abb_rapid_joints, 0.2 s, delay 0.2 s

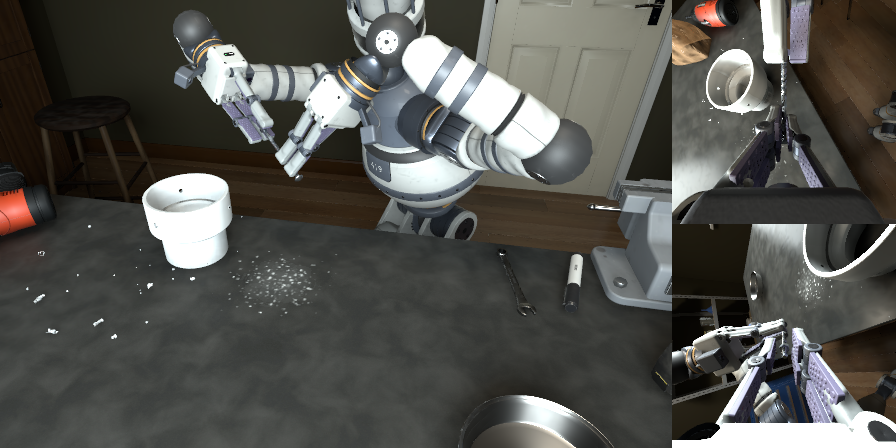R joints 119 12 124 75 -64 -72 -122, 434 125 175, -10 86 -50, 12 -49 -86, 20. L joints 154 66 90 113 -67 -79 -23, 419 205 141, 47 -40 -79, -88 -31 -36, 5. Torso joints 369. Camera 738 812 460, -46 -70 -54, -84 55 0
T_ROB_R: MoveAbsJ [119.5,11.9,123.5,74.7,-63.8,-72.4,-122.3], vmax, fine, tool0;
T_ROB_R: g_MoveTo 20.3;
T_ROB_L: MoveAbsJ [154.5,65.9,90.0,112.9,-66.8,-79.2,-23.1], vmax, fine, tool0;
T_ROB_L: g_MoveTo 4.9;
Set_torso [369.1];

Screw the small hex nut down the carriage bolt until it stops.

T_ROB_R: MoveAbsJ [119.0,11.7,124.3,74.7,-64.2,-72.9,-130.4], vmax, fine, tool0;
T_ROB_R: g_MoveTo 0.3;
T_ROB_L: g_MoveTo 0.0;
